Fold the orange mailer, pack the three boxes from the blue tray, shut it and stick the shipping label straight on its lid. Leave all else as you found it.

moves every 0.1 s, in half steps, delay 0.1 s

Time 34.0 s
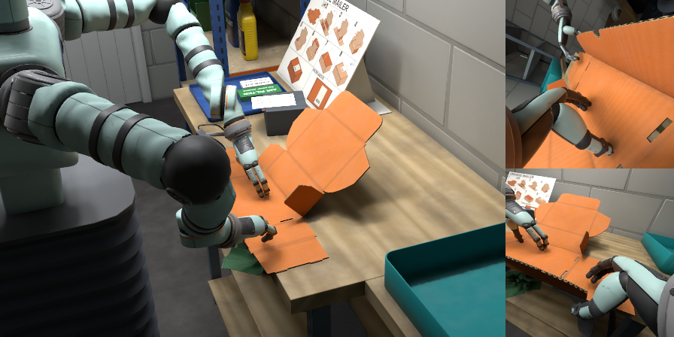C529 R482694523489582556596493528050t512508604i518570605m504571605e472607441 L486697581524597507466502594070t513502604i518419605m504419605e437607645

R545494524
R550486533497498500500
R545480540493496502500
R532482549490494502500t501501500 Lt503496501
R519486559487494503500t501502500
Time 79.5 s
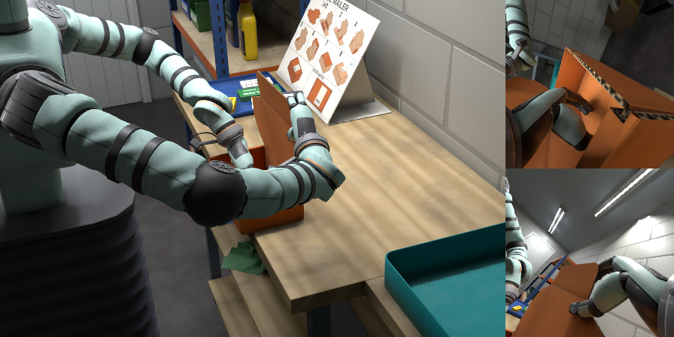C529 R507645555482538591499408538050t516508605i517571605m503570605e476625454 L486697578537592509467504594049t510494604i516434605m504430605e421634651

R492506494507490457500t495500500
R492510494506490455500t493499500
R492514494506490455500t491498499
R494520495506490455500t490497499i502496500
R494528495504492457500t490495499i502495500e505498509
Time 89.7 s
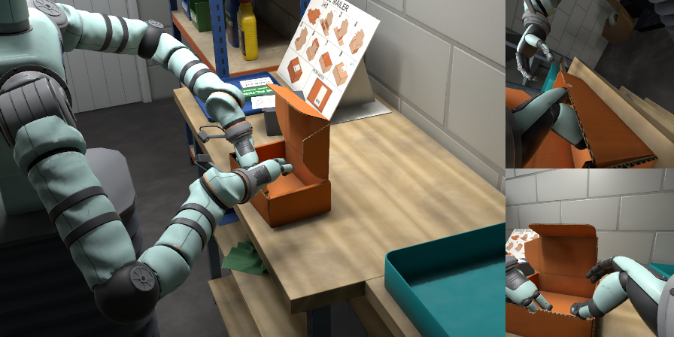C529 R493671544503565576589464528050t513508604i518570605m503571606e448645434 L487697578525597505471503596050t512492604i517430605m504429606e426630649

R495494509472458474500 L497456513t504503501
R497494516470458473500 L499408520498500499500e496442530
R496492520470460473500 L497388526493494502500t499499500i499500500
R498494522473460473500 L495400535485486509500t497497500
R500496526473460473500 L494432542473476514500
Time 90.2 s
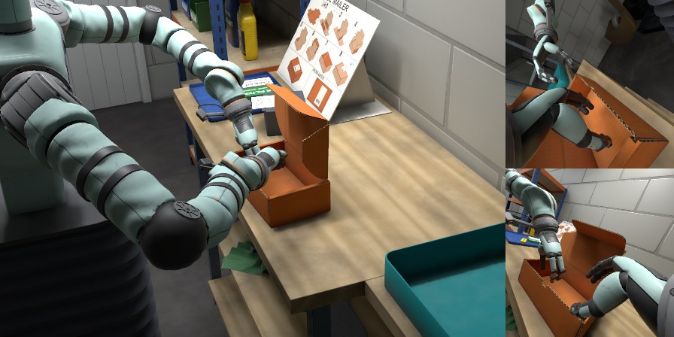C529 R492671547496583556560457568050t513508604i518570605m503571606e467623438 L487679582523597503468505594052t515494605i519430605m504429606e422618657

R501496527470460473500 L493464546465466518500
R500498528470460473500 L493484549464462519500
R498498527470460473500 L493492549464462519500
R498498527473460473500 L490494546464462519500
R497498526473462473500 L490494546464462519500
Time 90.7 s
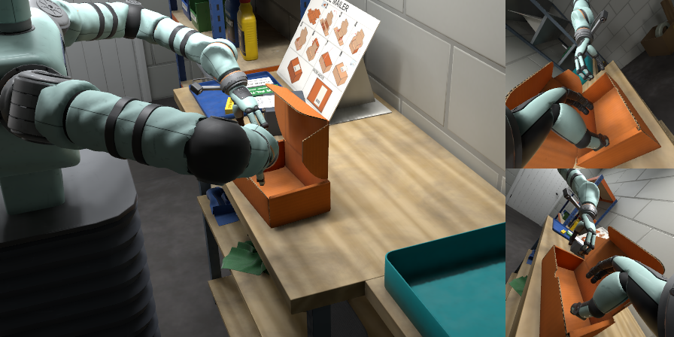C529 R493671553504595532519468593050t513508604i518570605m503571606e481598457 L485672594510597476437525574050t513492605i518430605m504429606e408622665

R497498526470462473500 L492494545464462519500
R497498526470462473500 L490494544464462519500
R498498524472462472500 L489496545464462519500
R498508522476466475500 L490496544465462518500
R498534512485482487500 L491496542465462518500
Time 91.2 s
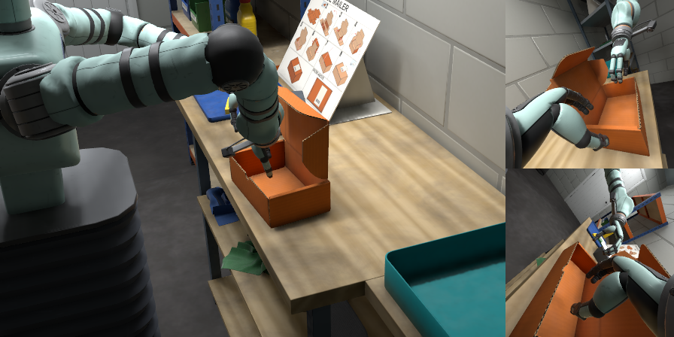C529 R494672560522597512478493597050t513508604i518570605m503571606e484578483 L483671606507584447411530535050t513492605i518430605m504429606e394626668

R499558502 L490496541464462519500
R498568496500500500500 L492496538464462519500e465500508
R498568496 L496498536464464519500e477484509
R498568496 L506498533465464521500e494478508
R497560497 L520500532467464525500e515474504
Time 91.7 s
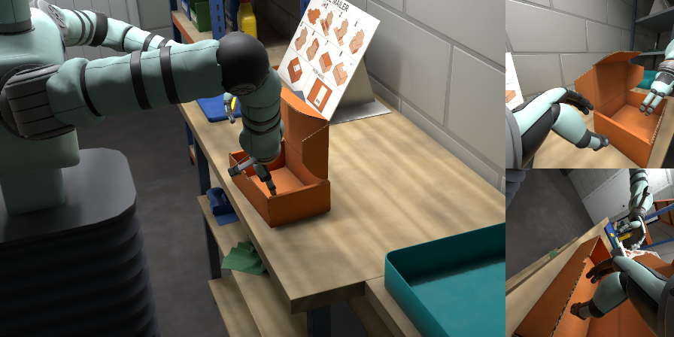C529 R494689561524597509473498596050t513508604i518570605m503571606e487595486 L482670617517564425402517493050t513492605i518430605m504429606e386624671

R497540497 L539504525467468530500e544470500
R498522499 L560504513466472535500e573464493
R500516497 L572508497468474536500e594458484
R499518494i500501500 L572510479475476531500e596462475
R501518496i500502501 L552512449488486518500e576476474
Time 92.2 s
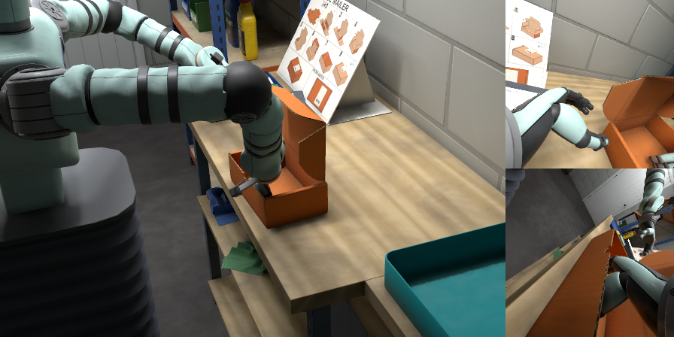C529 R493697561524597509473498596050t512508604i517569605m503571606e487601486 L497671621523544413408481466050t513492605i518430605m504429606e404615668

Rt501500501 L524514429
Ri501502501 L490510437500498503500
Rt502500501 L465502451501496498500
L453500456505492488500e456544510
Ri502503500 L456498459509490479500e434582505
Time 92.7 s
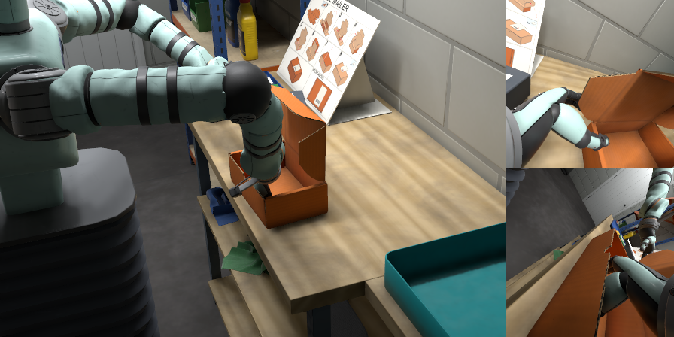C529 R493697561524597509473498596049t512508605i517569605m503571606e487600486 L497674606528542414411477460051t513492605i518430605m504428606e406619666

L467500458513488472500m499503499
Rt503500500 L481502454514486467500m500506499e437626466
L494502451515486466500i500506500m500507499e447626448
Rt503502500i501506501 L503502449517484467500i501509501e464614437
L516502449518478471500i502512501m501505500e486600426
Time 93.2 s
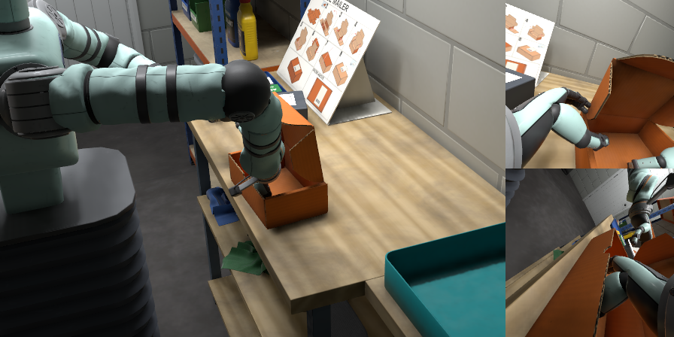C529 R493697561524597509473498596051t513505604i517567605m503571606e487601486 L491675597550544425416507447054t513492605i515421604m503430605e391648657

Rt502504501i502507501 L530500454516472477500i502511500m501500500e503586417
Ri503507501 L543498463515468481500i502507500m500498501e518574412
Rt502503500i503507500 L543500473515470484500e523556418
L527500486509482492500i501500500
Ri504507500 L511498496503494497500i500496500m500499500
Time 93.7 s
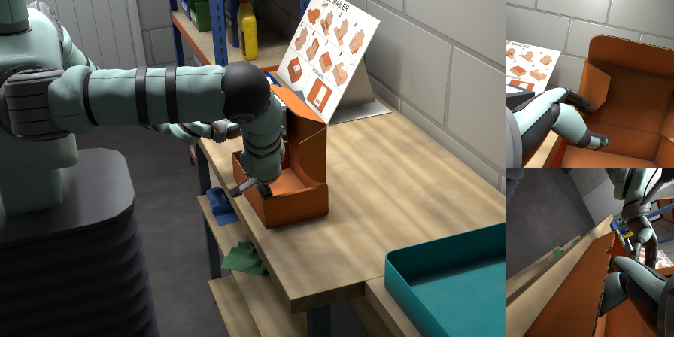C529 R494697561524597509473498596050t512508605i517570605m503571606e487600486 L500675588574542448435530430046t513492605i518435605m503431605e394665638

Rt502503500 Li500495500
Li500495500m501498500
hold
Ri504507500 Li499496500m500498500
Rt502503501 Li499496500m500498500
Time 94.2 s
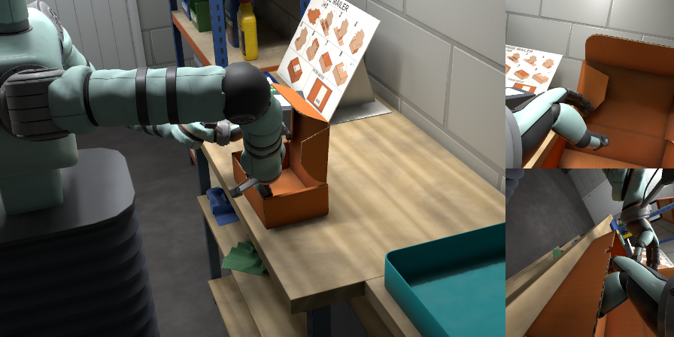C529 R494697561524597509473498596050t513508604i517570605m503571606e487601486 L501675588575542449436530430049t513492605i518432605m504430605e394665638

hold
Li500496500
Ri504506500
L489496504499506504500m499500500
L446488515497522513500m500501500
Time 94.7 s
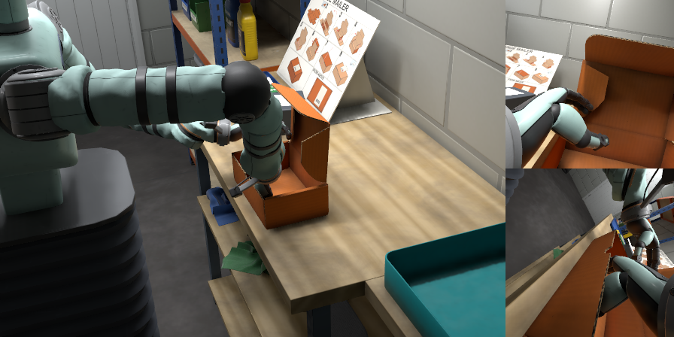C529 R494697561525597509474498596050t513508605i518571605m503571606e487600487 L500675588575542449435530430050t513492605i517430605m504428605e394664639

L413482524500536516500e455424605
L419480526517542511500e468402608
R497502500 L439480527531544507500i500501500e486392592
R498456499 L453480529537542505500i500502500e496384577
R500404497t502502500i501503501 L461478535540538505500e506372565
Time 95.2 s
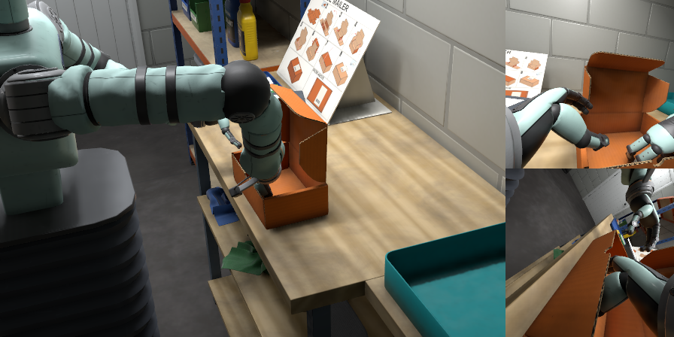C529 R493696561524597508473498596051t514509605i520575605m503571606e487597486 L482672594550558436413530460051t513492605i517428605m504429605e387640664

R497376485t499499499i498496500 L469474550543528514500
R493384461i497494500 L481474564548516524500
R496408427503504503500t498498500 L492476576548506529500
R497436402509512508500 L501476581549500532500
R496462401519522515500i499499500 L507476580549496532500
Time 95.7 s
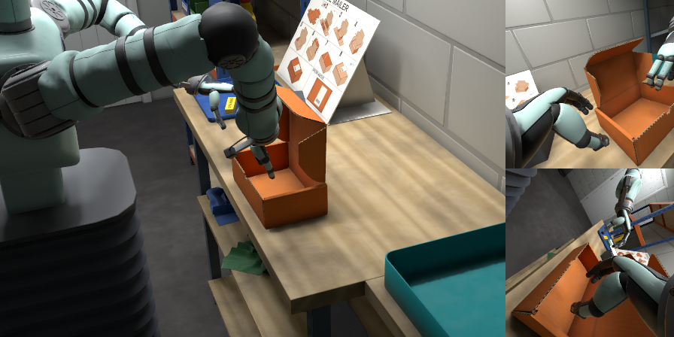C529 R493668550524597510476496597050t513509605i518571606m503571606e481573470 L476667612527587459404524488050t513492605i517429605m504429605e393602672

R491478413526532522500 L507478580549496532500
R488486426529538524500 L504478581549498532500
R488488433531538523500 L503480572543498530500
R485490436529538521500 L500488541526498519500
R487490437529536521500
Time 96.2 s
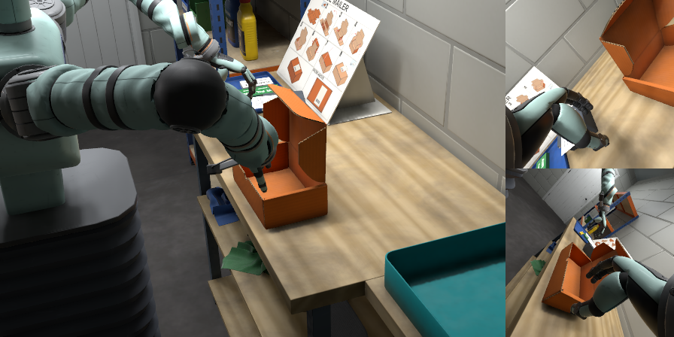C529 R491663529511595529510470595050t513508605i518571606m503571606e466588435 L477663633501600498401501490050t513492605i517429605m504429605e398586670

R489490441529534518500
R489492444526532516500 L497498500
R489494447524530517500
R489492450524530517500
R489492450523530516500
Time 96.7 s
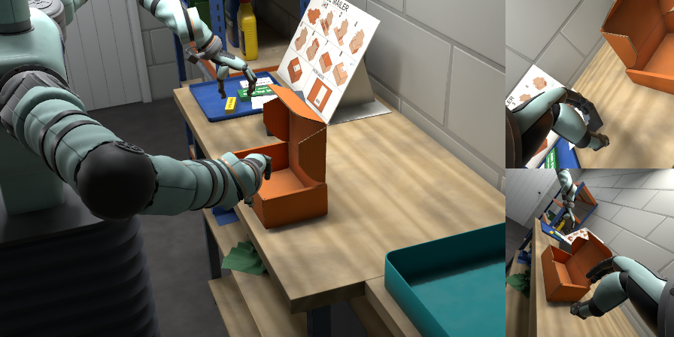C529 R488661515507587549544454577050t513508605i518571606m503571606e444601417 L477663634500600500401500490050t513492605i517429605m504429605e398586669

R488492446527532517500
R486492442529536518500
R485492439529538521500e405530471
R484492438529538521500
R484492438530538520500
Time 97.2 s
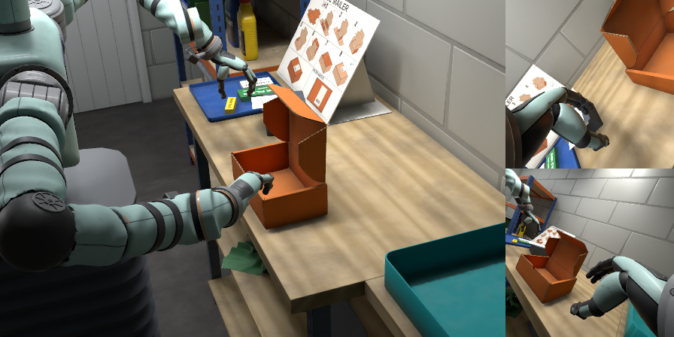C529 R485659500510574566573449545050t513508605i518571606m503571606e420609408 L477662634500600500401500490050t513492605i517429605m504429605e398586669

R486492442529536518500
R491494464517524511500
R496496486
R498498499502502501500
hold
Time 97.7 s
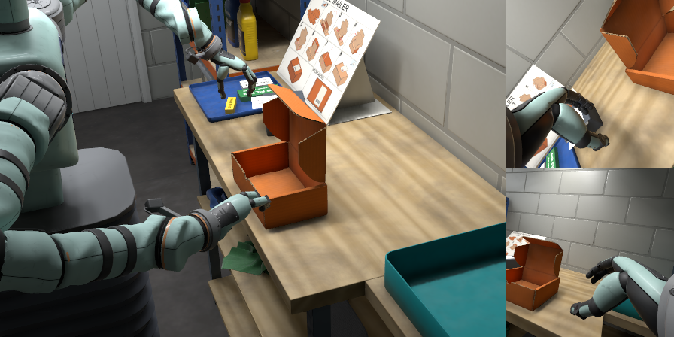C529 R483658490518565574586453521050t513508605i518571606m503571606e407613407 L477663634500600500401500490050t513492605i517429605m504429605e399586669

hold
hold
R496494499
R493494499 L496498502
hold
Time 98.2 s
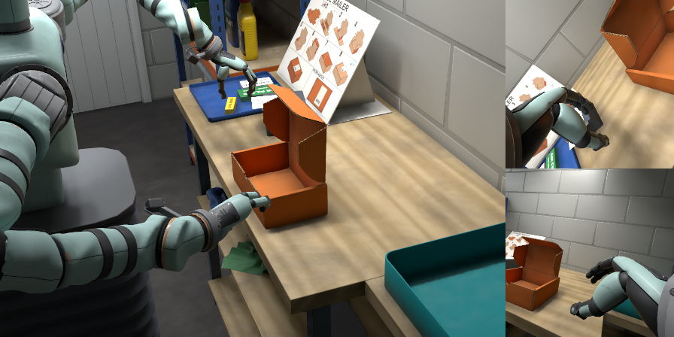C529 R483658490517564574586453521050t513508605i518571606m503571606e407612407 L477663634500600500401500490050t513492605i517429605m504429605e398586669

hold
L497496500
hold
R498498499
R505498494498506499500
R517502486496514499500
R521504481492516501500e457570514
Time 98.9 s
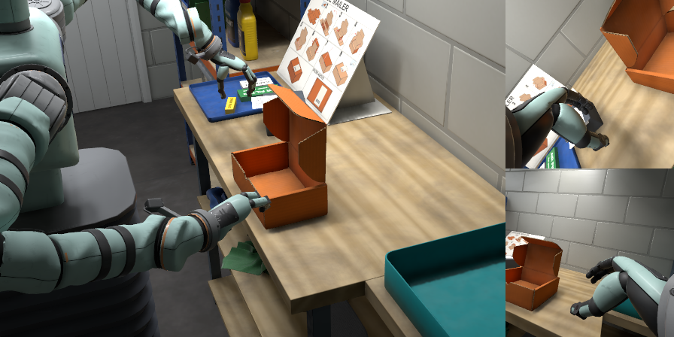C529 R485658489520565573586453518050t513508605i518571606m503571606e404618408 L477663634500600500401500490050t513492605i517429605m504429605e398586669

R513506485492512504500e450590526
R495504496499502504500e446602541
R485496509503492503500e452600549
R478488518507486498500e464584550
R479486516507486495500e477560541
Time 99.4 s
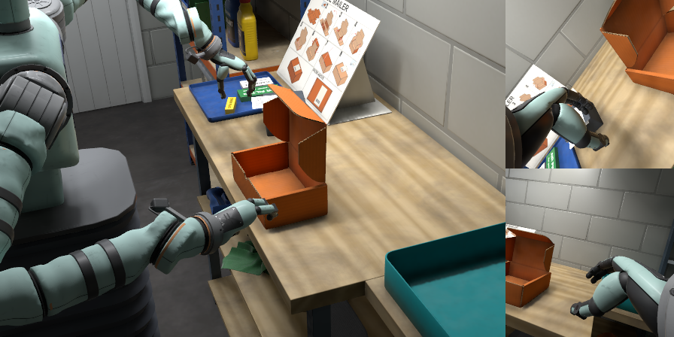C529 R485659488520567571588455517050t513508605i518571606m503571606e392642419 L476663634500600500401500490050t513492605i517429605m504429605e398586669

R487490510505490497500e489530522
Re498512509
hold
hold
hold
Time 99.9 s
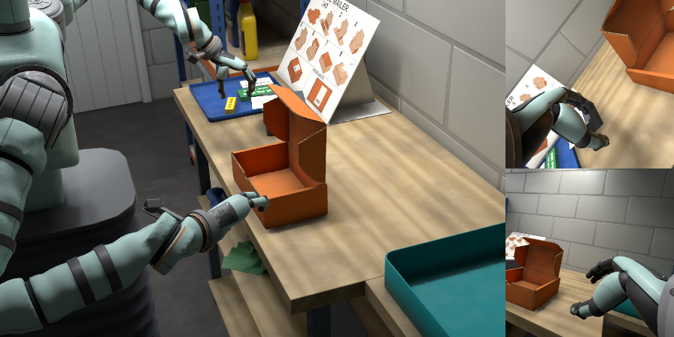C529 R483658490517564575586453520050t513508605i518571606m503571606e390647422 L477663634500600500401500490050t513492605i517429605m504429605e398586669

B500503500
B501513500
R496496505 B502527500
B502541500
B503550500
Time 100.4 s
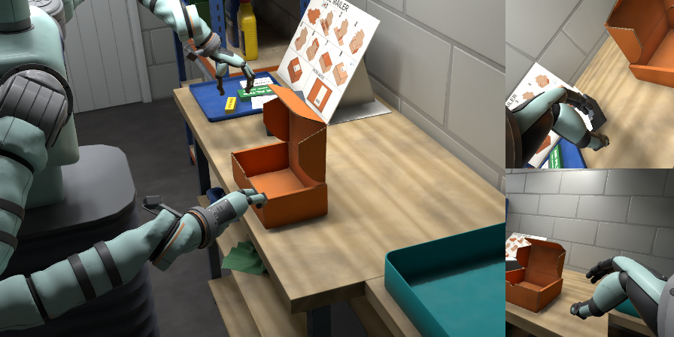C529 R481658499517564575586453520050t513508605i518571606m503571606e388646432 L474662643500600501401500490050t513492605i517429605m504429605e395586680

B504554500
B503551500
B503543500
B502530500
B501515500
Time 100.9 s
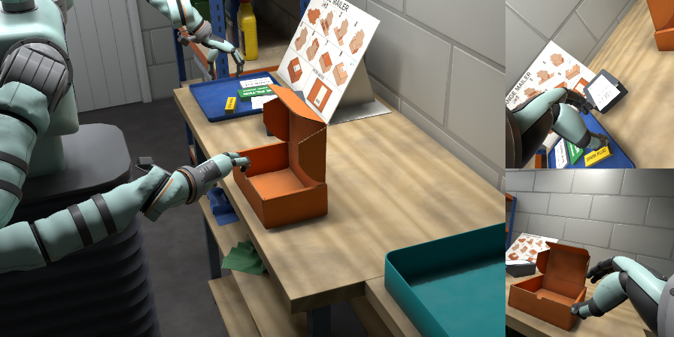C529 R475657527518565574586453521050t513508605i518571606m503571606e382647457 L468663670500600499401500490050t513492605i517429605m504429605e390586704

hold
hold
hold
hold
hold
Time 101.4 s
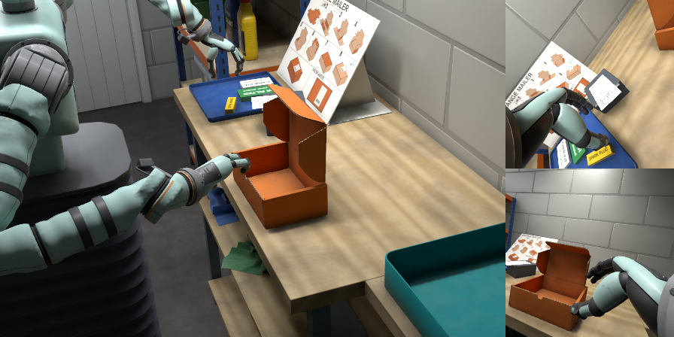C529 R475658525517564575586453520050t513508605i518571606m503571606e382647458 L468662669500600500401500490050t513492605i517429605m504429605e390586705

hold
hold
hold
hold
R498496499 L498494499
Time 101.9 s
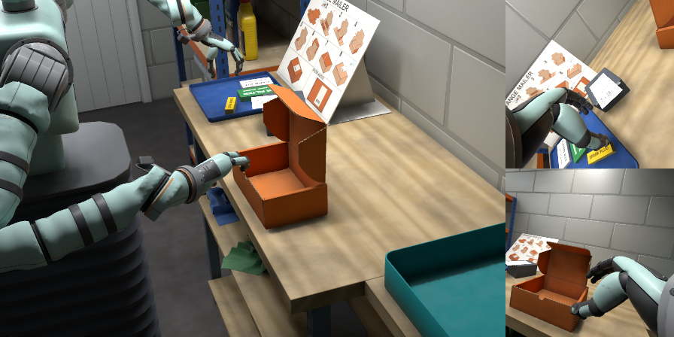C529 R475658526517564575586453520050t513508605i518571606m503571606e382647458 L468663669500600500401500490050t513492605i517429605m504429605e390586705

Re502502494 Le497504500
Re505506491 Le494510501
R497494500e505510488 Le493514502
Re506510487 Le490516502
Re507510488 L498494499e490520502
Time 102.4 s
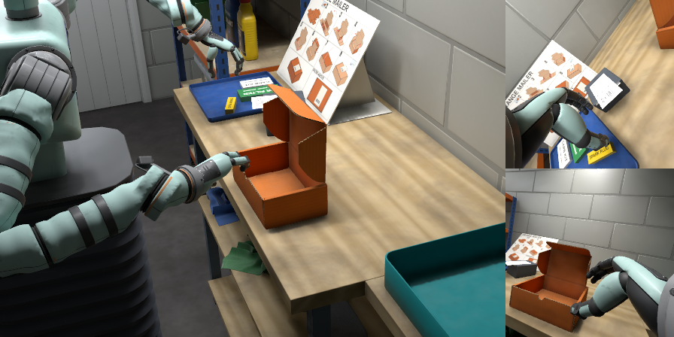C529 R475658526517564574586453521050t513508605i518571606m503571606e383648455 L468663670500600500401500490050t513492605i517429605m504429605e389589706

Re507512488 Le489522504
Re507512488 Le490522502
Re508514491 Le490524502
R499496502e506512492 L497496500e492524504
Re505512494 Le493522502
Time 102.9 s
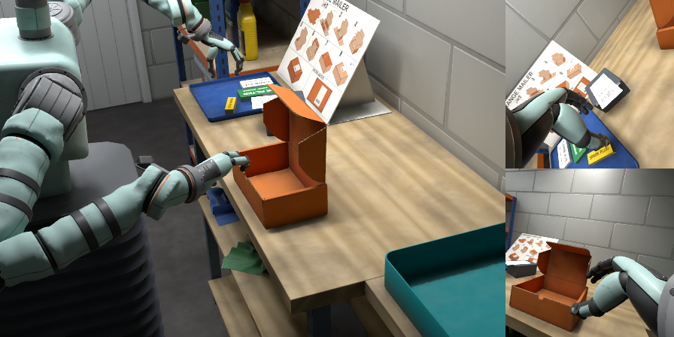C529 R475658526517564574586453521050t513508605i518571606m503571606e385651452 L468663670500600500401500490050t513492605i517429605m504429605e386595706

R497498500e504510495 L498498499e496518502
R497500500e501508498 Le498514499
hold
L497498500
hold
